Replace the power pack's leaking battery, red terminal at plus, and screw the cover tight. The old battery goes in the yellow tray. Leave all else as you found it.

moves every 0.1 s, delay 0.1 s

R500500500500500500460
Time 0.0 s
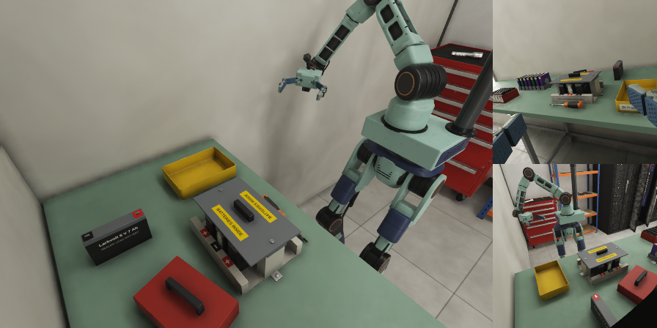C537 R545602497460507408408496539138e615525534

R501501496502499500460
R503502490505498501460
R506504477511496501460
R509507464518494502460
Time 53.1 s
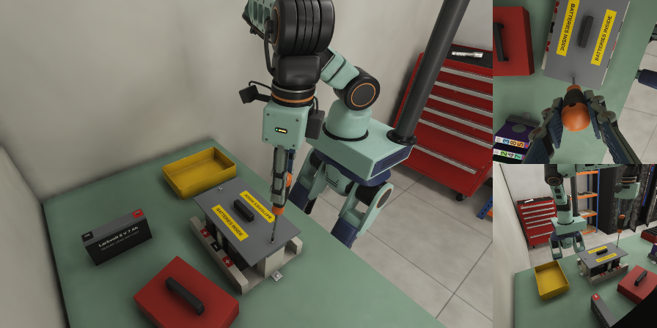C537 R515586348499600501516499599031e507528434

R498503502499439498500e484524500
R498503502499439499500e490514502
R497503502499438499500
R497503501499439499500
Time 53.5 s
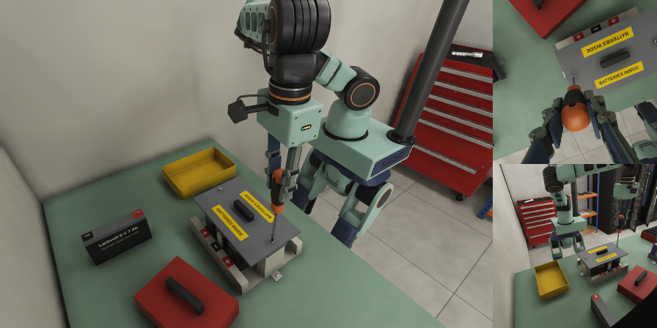C537 R514586349499600501433499574031e503534434

R496503500500439499500
R496503499500444499500e491520496
R498503499499464499500
R499503500499487499500
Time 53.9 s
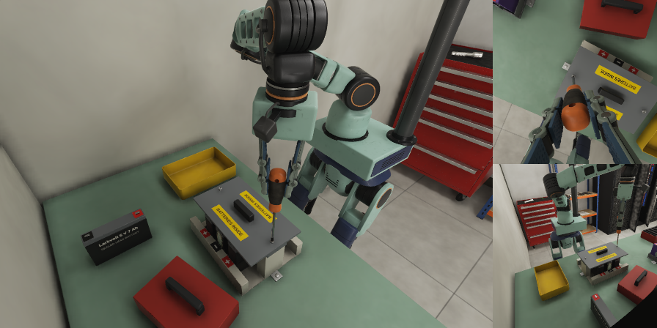C537 R513586349499600501400499509031e500541432

hold
hold
R500498499500503499500
R500494499500509499500
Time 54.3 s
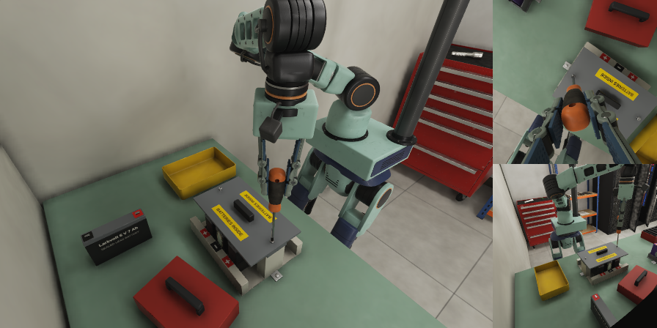C537 R513586349499600501400499508031e500541432

R502493500499529500500e510477507
R502497501499549501500e515469510
R503499500500558501500
R503500498500560500500
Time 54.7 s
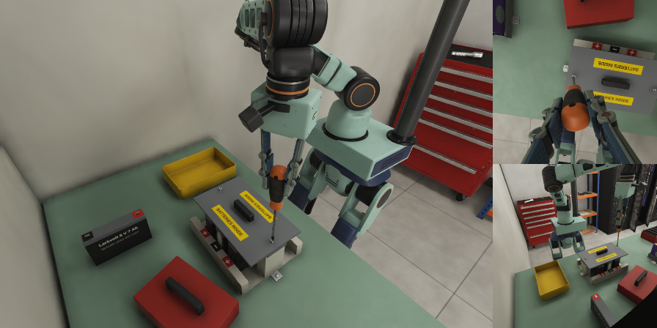C537 R514584349500600500424500565031e506530435

R502499497500560500500e513480501
R502499497500561500500
R501499497500560501500
R501499497500560501500e517481499
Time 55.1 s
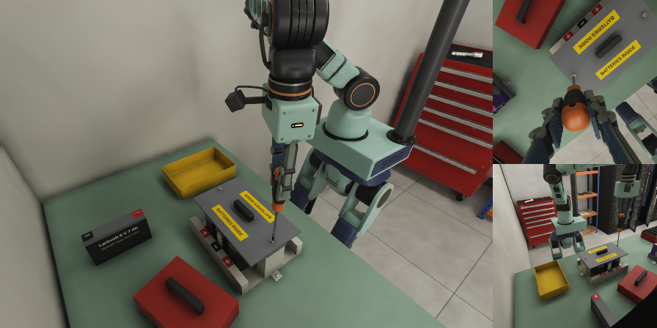C537 R515584348500600500502500600031e512521435

R500499497500560501500
R499500497500561500500
R498500497500561500500e518483496
R498499497500560501500
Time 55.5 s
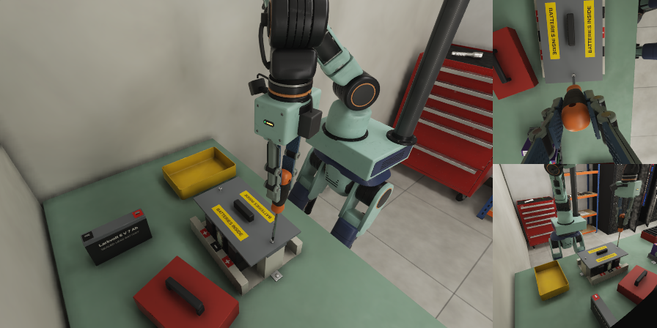C537 R515584346500600500580500560031e520513434

R497499498500559501500e518486496
R497499499500559500500
R496500500500560500500
R496500500500559501500e517489495
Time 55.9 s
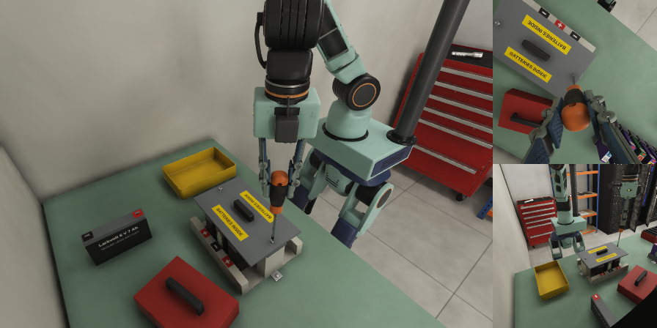C537 R513584346501600500597499475031e528508432

R497500501500560501500e516490496
R497500502500561501500
R498499503500559500500
R498499503500560500500e515492496
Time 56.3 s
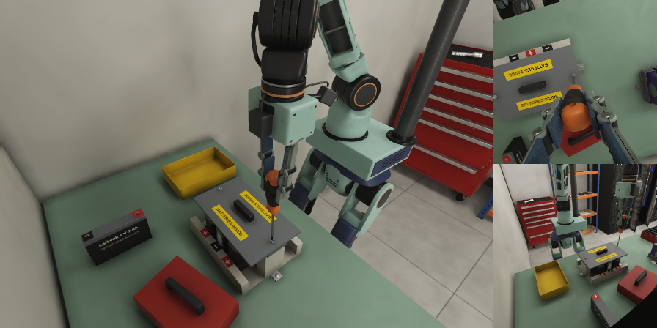C537 R512584346500600499542499409031e536503430

R498500504500561501500
R499500504501560501500
R501499503500561501500e513494497
R501499503500560501500
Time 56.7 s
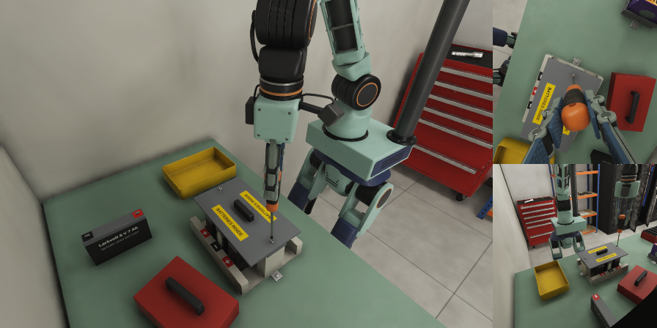C537 R512584347499600500454500411031e542500429

R501500504500559500500
R503500503500560500500
R504500502500561501500
R504500501500557501500
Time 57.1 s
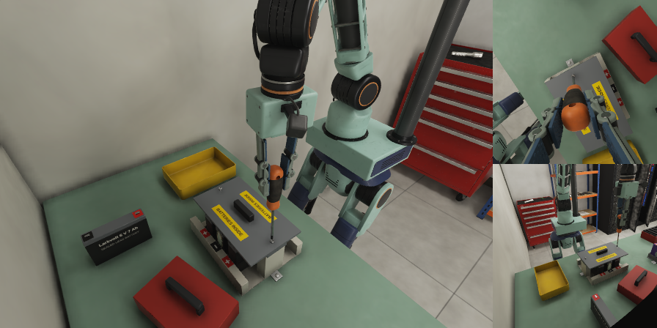C537 R512584349500600500402500480031e548498427

R502502501500535500500
R500505500500512500500
R499505500500502500500e495502500
R500504500
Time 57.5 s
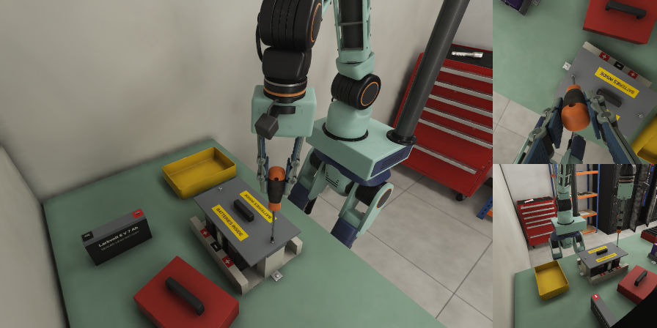C537 R513586349500600500401500511031e549498427

R500502500500500500500
R500501500
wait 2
R499501499500477500500
R497501499500453500500
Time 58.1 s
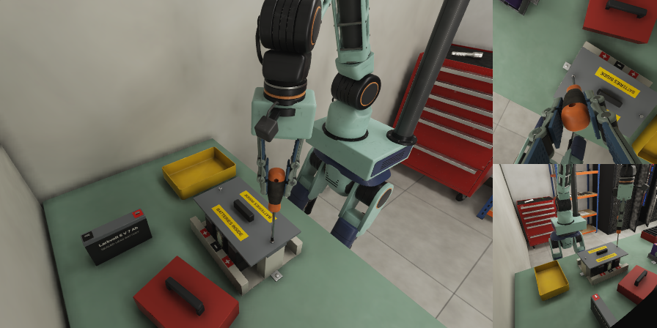C537 R513586349500600500400500508031e548498427

R496501498500443499500
R497501498500442499500e486505504
R498501497499443500500
R498501497499444500500
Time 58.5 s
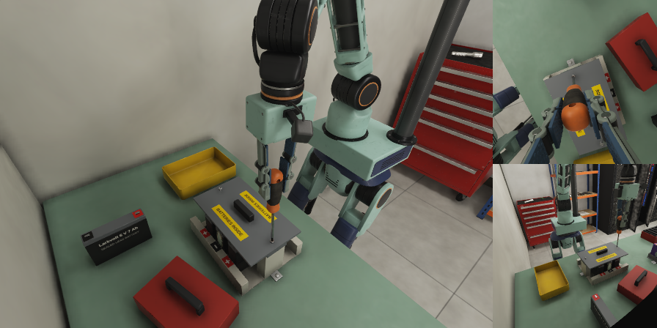C537 R512586348500600500426500432031e543500428

R498501496500442499500
R499501496500443499500e484507504
R500501497499443500500e484507506
R501501497499443500500
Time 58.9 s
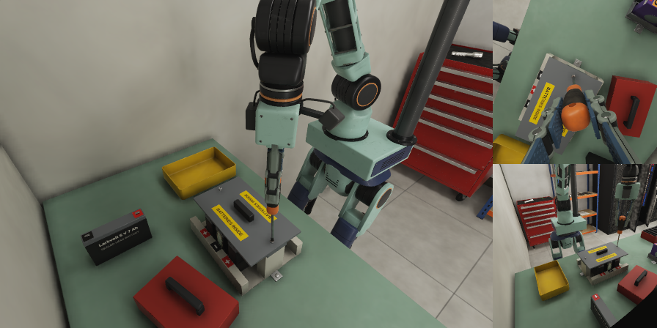C537 R512586347500600501502501400031e537503429

R501501497499443499500
R501501497499443499500e483509505
R502501498499443499500
R503501498499442500500
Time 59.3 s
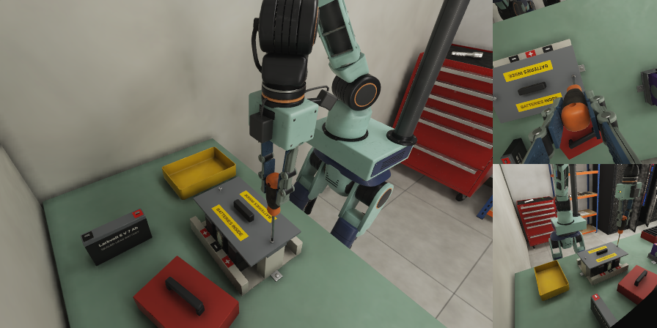C537 R513586346500600500576500435031e530506431

R503501499499443500500e482511506
R503501499499443499500
R502501500499443499500
R502501501499444499500e481514506
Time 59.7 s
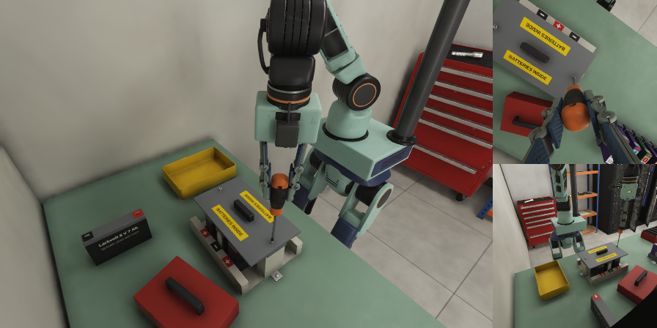C537 R514586346500600501599500514031e523511433

R502501501499442499500
R501501502499443499500
R501501502499444499500e481517506
R501501503499442499500
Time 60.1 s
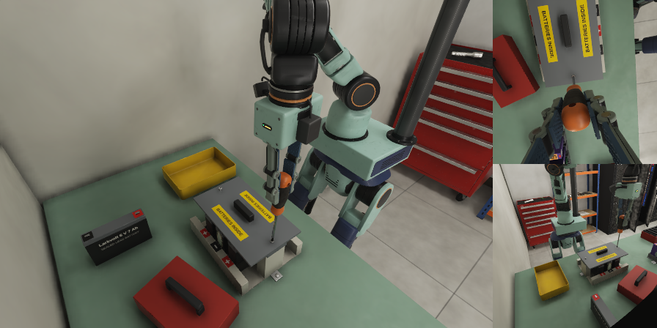C537 R515586347500600501556499583031e516517434

R499501502499442498500
R498501503499443498500e481522503
R499501502499443499500
R498501502499443499500
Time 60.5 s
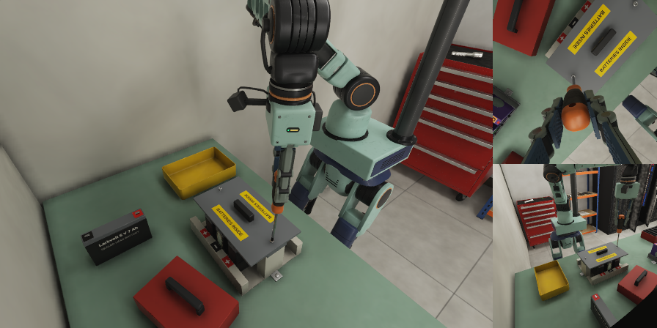C537 R515586348500600501475499597031e509526435

R498501501499442499500e484522500
R497502501499444499500
R497502500499443499500e487522498
R497502500499447499500
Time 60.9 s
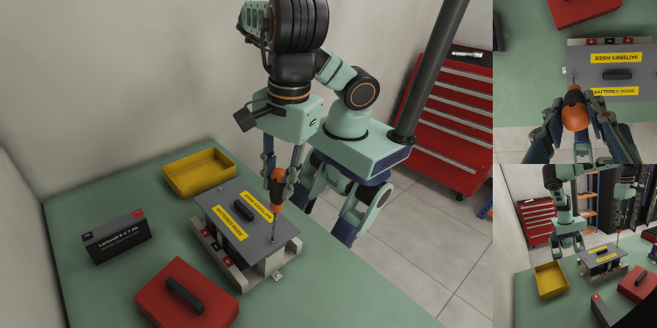C537 R514586349499600501411499545031e503534434

R498502499499467499500
R499502499499487499500
hold
R500502499500500500500
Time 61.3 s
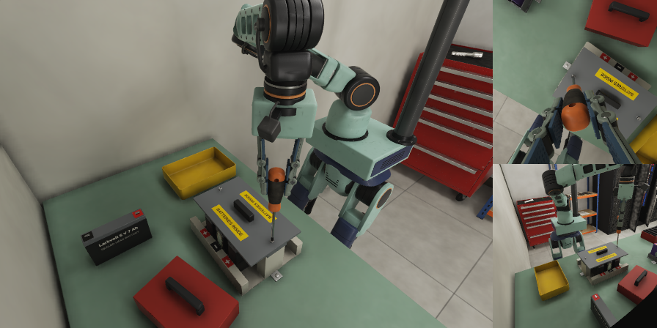C537 R513586349500600500400500506031e502537434

hold
R500501499
R501497499499504500500
R501494499499510500500
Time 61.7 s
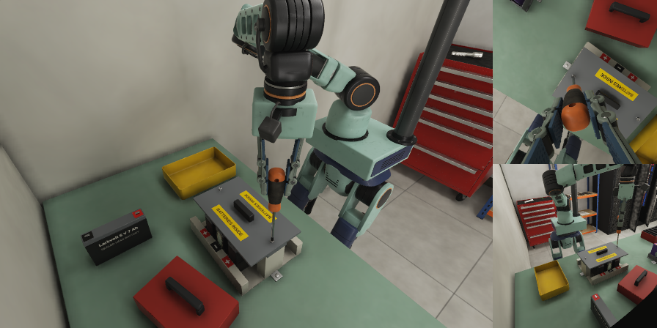C537 R513586349500600501400500506031e502536434

R502494500499529500500e505490502
R503497501500549500500e508486503
R503499499501559500500
R503500498501560501500
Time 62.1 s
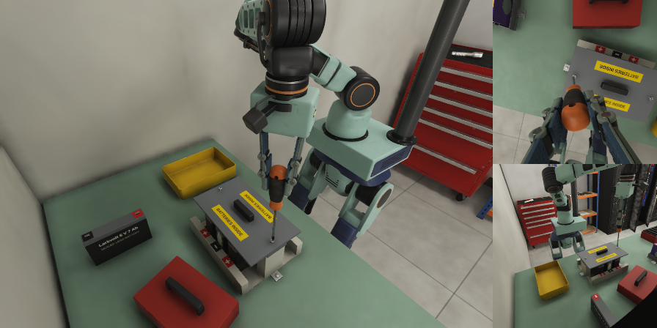C537 R514584349500600500417500555031e505530435

R503499498500560501500e514479502
R502499498499559501500
R501500497500561500500
R501500497500560500500e516482498
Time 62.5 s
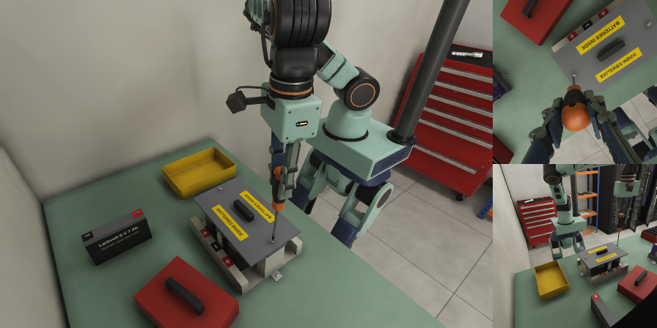C537 R515584348500600500491500600031e512521435

R500499496500560501500
R499499497500560501500
R498499497500561500500e518483496
R497500497500561500500
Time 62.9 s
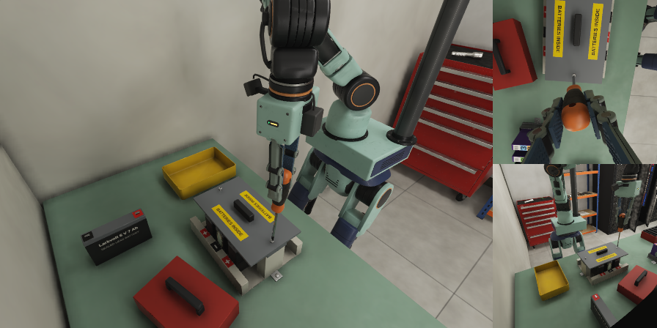C537 R515584346500600500572500569031e520513434

R497500498500560501500e517486496
R497499499500560501500
R497499500500561501500
R496499500500561500500e518489496
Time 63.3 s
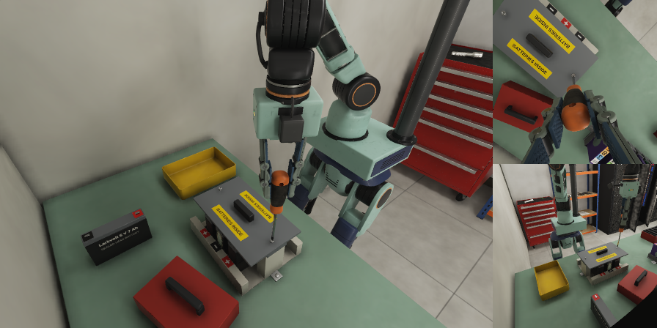C537 R513584346500600500599500486031e528507432

R497500501500559500500e516491496
R496500502500559501500
R498499503500560501500
R499499503500560501500e515492497
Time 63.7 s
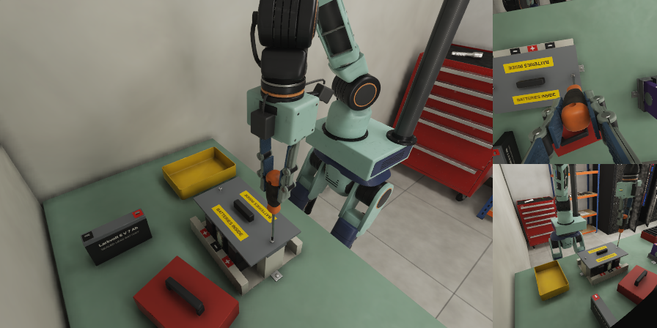C537 R512584346500600500552500414031e536503430

R498500504500561500500
R499500504500561500500
R500499503500560500500
R502499503501560501500e512495497
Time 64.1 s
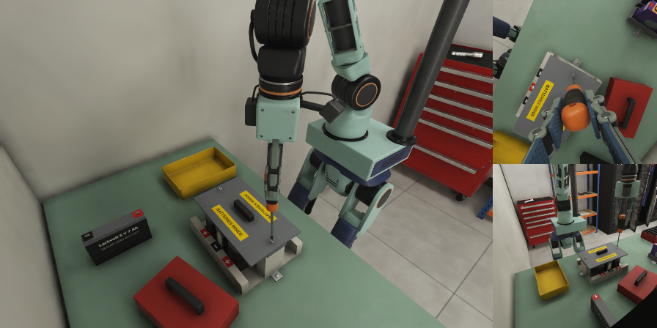C537 R511584347500600499464499407031e542500429

R502500503501559501500
R502500503500560501500
R503499502500560500500
R503500502500555500500
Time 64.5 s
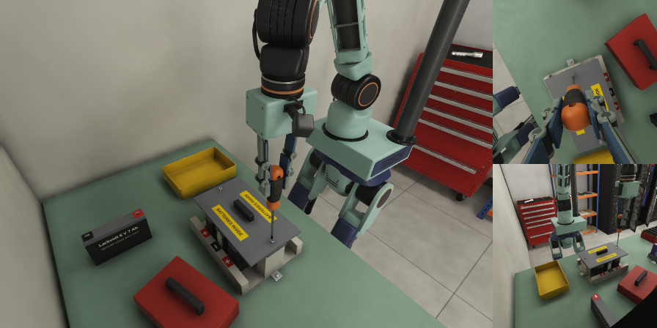C537 R512584349500600500405500470031e548498427

R502503501500534501500
R501505500500513501500
R500505500500502500500
R499504500
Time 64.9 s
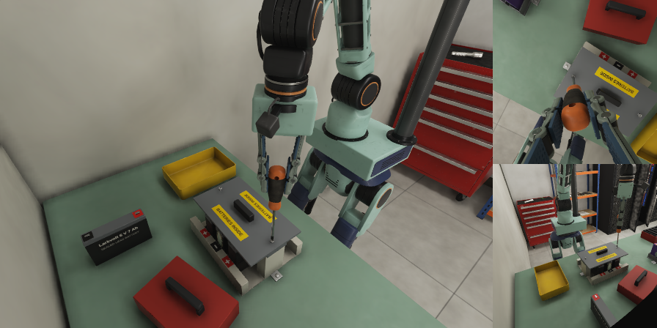C537 R513585349499600500401499511031e549498427

hold
R500501500
hold
hold
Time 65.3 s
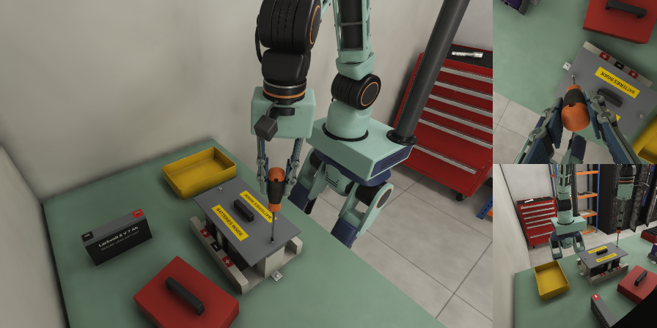C537 R513586349500600500401500511031e549498427

R499501499500477500500e492502502
R497501499500453500500
R496501498500444499500
R497501498500444499500
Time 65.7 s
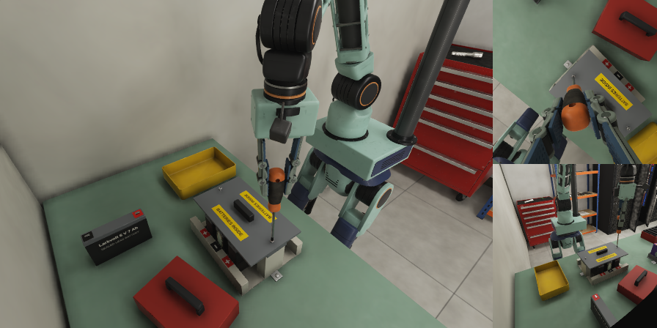C537 R512586349500600500405500468031e545499428

R498501497500443500500
R498501497499443500500e486505505
R498501497499443500500
R498501497499443499500
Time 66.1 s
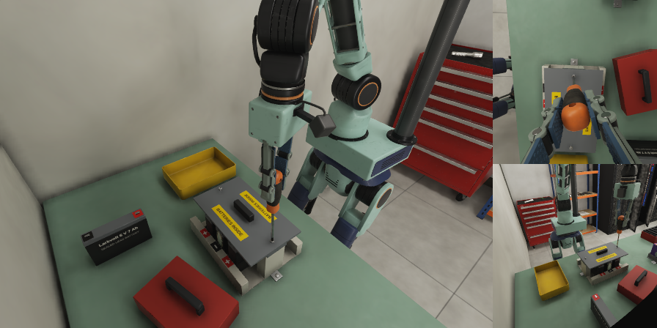C537 R512586347500600500460500408031e540501429

R500501496499442500500
R501501496499443500500e484508504
R501501496499443500500e482510505
R501501497499444499500e483509505
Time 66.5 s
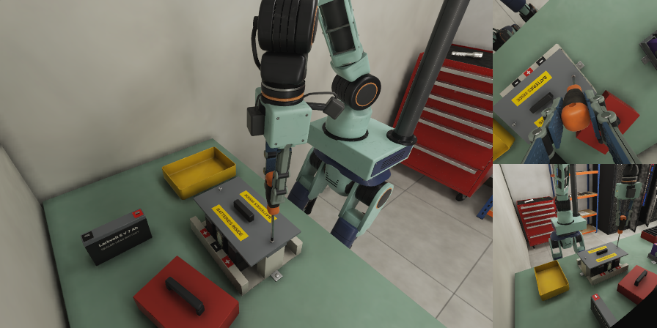C537 R512586346500600500543501410031e534504430

R502501498499443499500
R503501498499442500500
R503501499499443500500e482511507
R502501499499443499500
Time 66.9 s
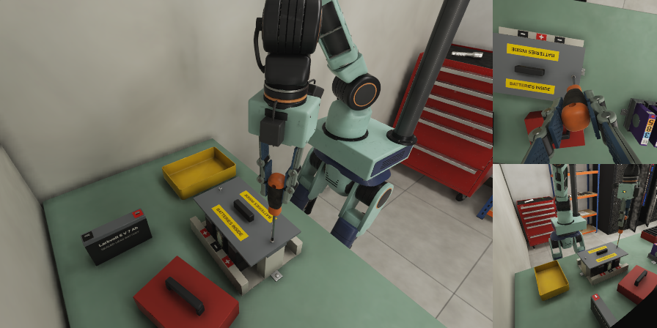C537 R513586346500600501596501472031e527508432

R501501500499443498500
R502501501499443499500e481514507
R503501502499443499500
R501501502499443499500
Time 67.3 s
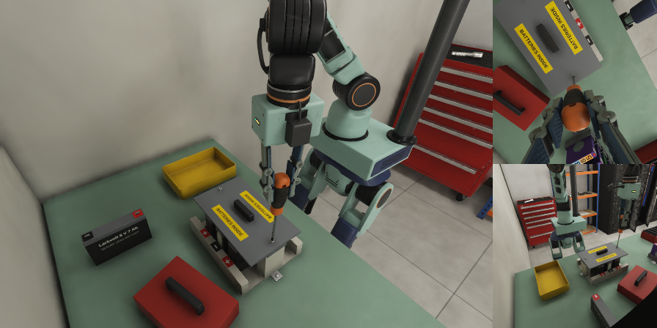C537 R515586346499600501584500553031e519514434

R501501502499444499500e481518506
R501501502499443499500
R499501502499443499500
R499501503499443498500e481521504
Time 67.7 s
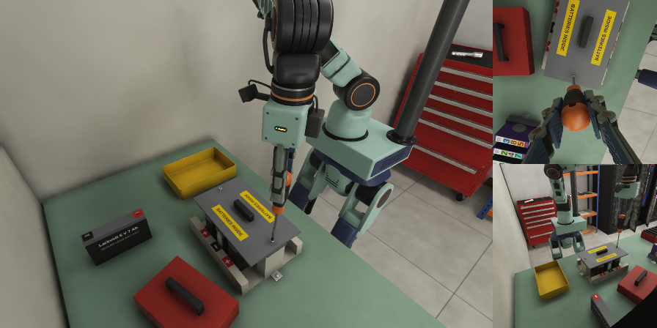C537 R515586347499600501516499599031e512521435

R498501502499443499500
R498501502499442499500
R497502501499444499500e485522500
R497502501499444499500
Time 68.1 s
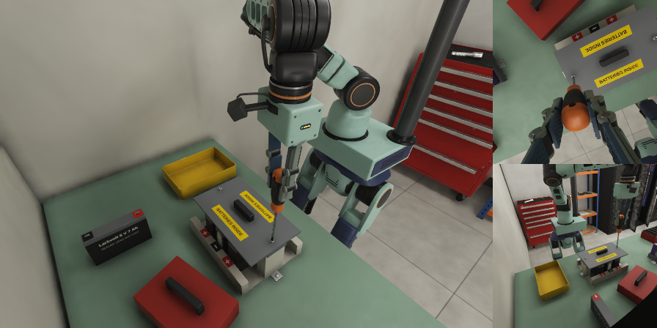C537 R514586349499600501437499578031e506530435

R497502500499442499500e486523497
R497502500499446499500
R498502499500466499500
hold
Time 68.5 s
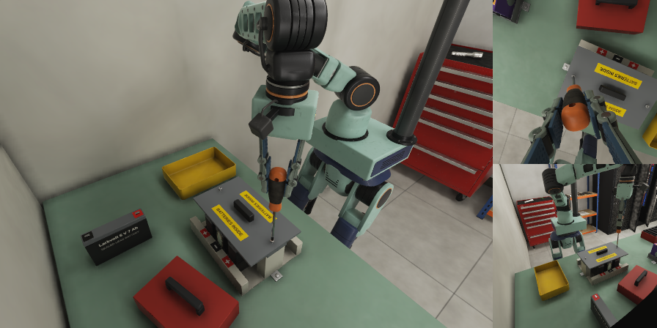C537 R513585349499600500401499511031e502537434

hold
R500502500499500500500
hold
hold
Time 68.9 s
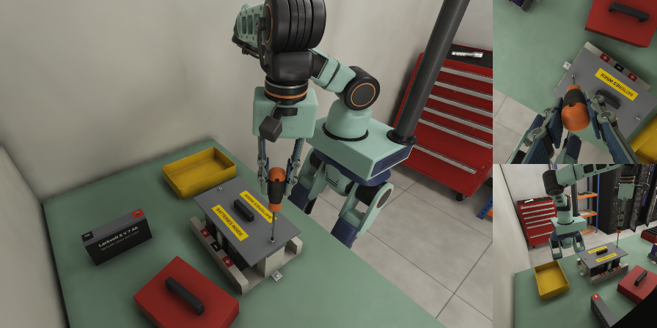C537 R513585349499600500400499506031e502537434

R500497499500503500500
R501494499500510500500
R502494499500530500500e505490502
R503497500500549500500e508485504
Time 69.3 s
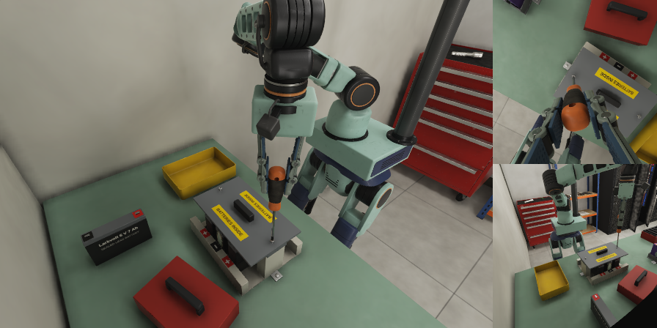C537 R513584349500600500402500518031e503534434

R503499499500558501500
R503500499500559501500e513479503
R503499498500561500500
R502499498500560500500e515481501
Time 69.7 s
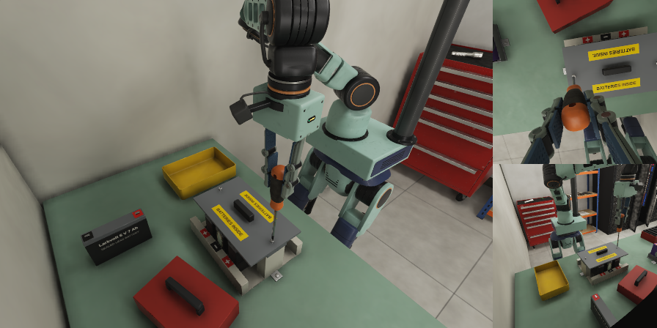C537 R515584348500600500449499586031e509525435

R501499497500560501500
R501500496500560501500
R500500496500560500500e517482498
R499500497500561500500e516484497
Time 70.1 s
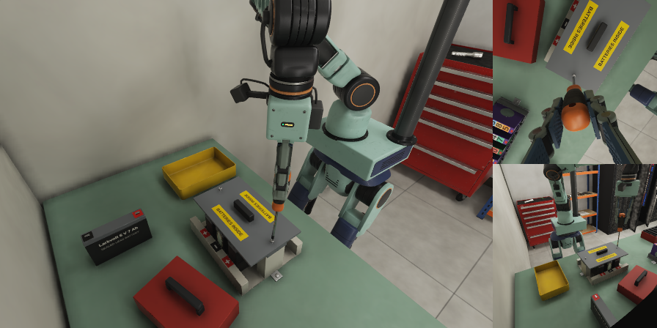C537 R515584347500600500535500594031e516517435

R498499498500560501500
R497499498500561501500
R497499498500560501500e518486496
R496499498500560500500
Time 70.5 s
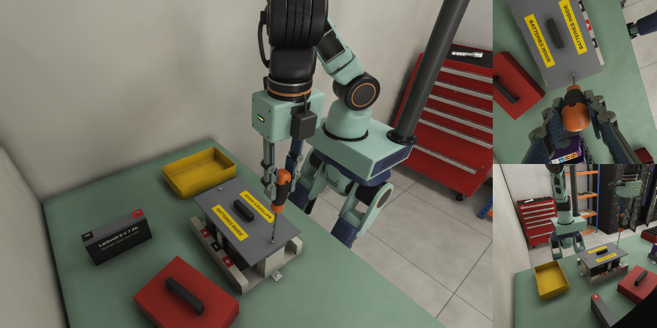C537 R514584346500600500595500531031e524510433

R496500499500561500500
R497500501500561501500e518488496
R497499501500559501500
R497499502500560501500
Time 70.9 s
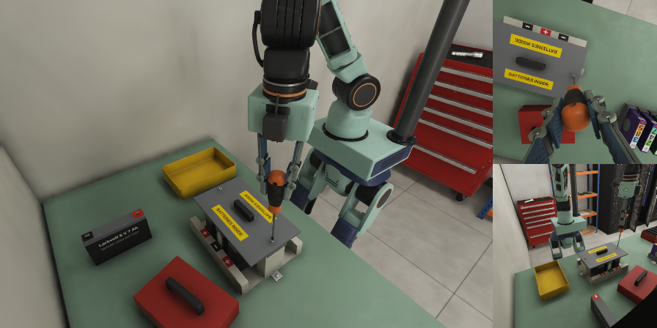C537 R513584346500600500584500445031e532505431

R498500502500561500500e516491496
R499500503500560500500
R498500504500561500500
R499499504501560501500e514493497
